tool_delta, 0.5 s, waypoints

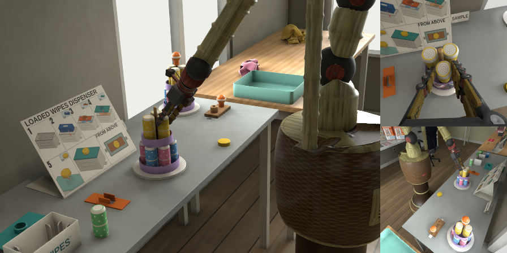R -128 692 1694, -48 78 39, 64 1 77, 38. Camera 901, -2 39 92, 100 5 0

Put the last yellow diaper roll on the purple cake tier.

R499500501500500500511
